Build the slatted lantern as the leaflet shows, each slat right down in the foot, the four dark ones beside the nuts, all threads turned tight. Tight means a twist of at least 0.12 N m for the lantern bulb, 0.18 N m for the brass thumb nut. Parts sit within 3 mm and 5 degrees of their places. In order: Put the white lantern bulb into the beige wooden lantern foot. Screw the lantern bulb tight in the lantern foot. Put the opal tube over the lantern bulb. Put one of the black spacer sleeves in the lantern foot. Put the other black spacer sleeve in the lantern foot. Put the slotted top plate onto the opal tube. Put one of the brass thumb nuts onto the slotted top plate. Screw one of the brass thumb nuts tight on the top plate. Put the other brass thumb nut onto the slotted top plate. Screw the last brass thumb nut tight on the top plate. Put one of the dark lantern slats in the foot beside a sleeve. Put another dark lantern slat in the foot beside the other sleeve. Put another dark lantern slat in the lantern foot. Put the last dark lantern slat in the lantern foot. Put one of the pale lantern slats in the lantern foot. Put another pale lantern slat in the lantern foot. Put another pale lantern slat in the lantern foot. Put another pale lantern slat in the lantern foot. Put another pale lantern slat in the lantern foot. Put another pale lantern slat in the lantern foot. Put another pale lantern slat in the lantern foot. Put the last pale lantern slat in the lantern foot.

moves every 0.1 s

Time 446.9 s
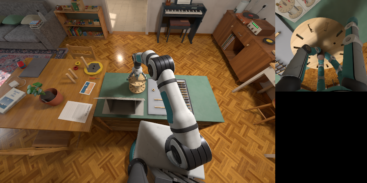C559 R498700413499600501499499600015t500485646i599468640m509512646r490513646l411472645e525582330

R501504499
R501504499
R501503499
R501503499
R501503498
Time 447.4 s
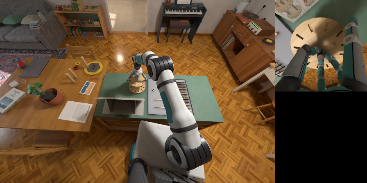C559 R498703413499600501499499600015t500485646i599468640m509512646r490513646l411472645e525584331

R501504498t499527481
R501504498
R501503499
R501503498
hold
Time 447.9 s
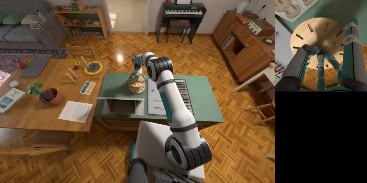C559 R498705414499600501499499600015t500485646i599468640m509512646r490513646l411472645e525585332

R501498499
hold
hold
hold
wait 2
R501499498t500515492m492488492r508487492
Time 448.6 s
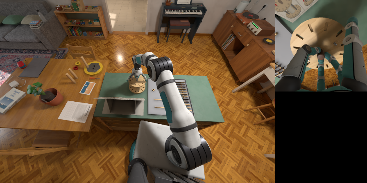C559 R498704414499600501499499600015t500485646i599468640m509512646r490513646l411472645e525585331

Rt500501500m500499500r500499500
Rt500499500m500501500r500501500
Rm500501500r500501500
R501497499t500500499m500500499r500500499
R501491499t500499499i501500499m501501499r499500499l498499499
R503481499500502500500t500495499i502499498m503504499r497503499l496499498
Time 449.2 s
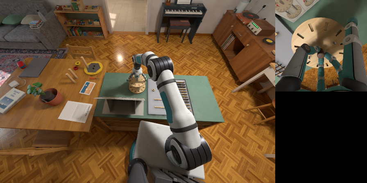C559 R498702413499600501500499600021t500482646i599468641m510515646r489515646l410471644e525584331

R507473500500505500500t500492500i506498496m505507500r495506500l486495493
R519470504500514500500t500494500i512496490m504505500r496505500l484495491
R533471509500525500500t500497501r498503501l487496492
R548478515500536500500i508498494l491497493
R559486518499544500500l493497493
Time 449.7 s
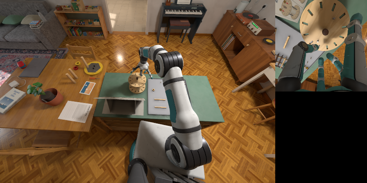C559 R514689419500600501543499590034t500475647i606466635m515520646r485520647l392465634e532577330

R564491520499547501500l494498494
R565492520500548500500i504499497
R566492519500549499500i504498497
R565493519500549500500i504498496
R563493519500547500500
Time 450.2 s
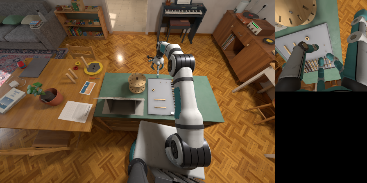C559 R549685430499600500598501521034t500475647i611464631m515520646r485520647l392465633e548583334

R558494517500543500500i502499498l496498496
R544495512500533499500i503499497l494498494
R529496507500522499500l496499496
R514497503500511499500i501500499l496499496
Ri501500499
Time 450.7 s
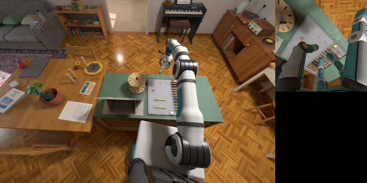C559 R566684435500600499597500476034t500475647i611464630m515520646r485520647l391465632e557593337

R500499499501500500500
Ri502499498
hold
B500499500
Ri501500499 B501492500
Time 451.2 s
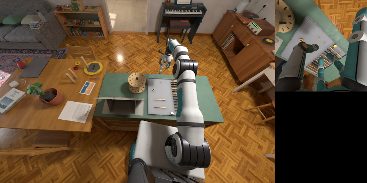C559 R566684436500600500597500476034t500475647i613463629m515520646r485520647l391465632e558593337

B504478500
B506463500
B508452500
Ri502499498 B509446500
B509445500
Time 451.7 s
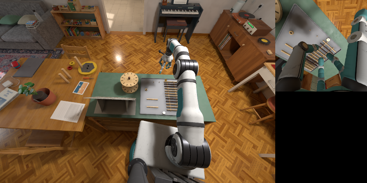C559 R567684436500600500597500476034t500475647i611464630m515520646r485520647l391465632e555593337

B508451500
Ri501500499 B506462500
B504476500
R497499498 B501490500
hold
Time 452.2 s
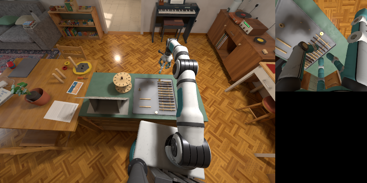C559 R565684435500600500597500476034t500475647i611464631m515520646r485520647l391465632e556592337

hold
hold
hold
Ri502499498
hold
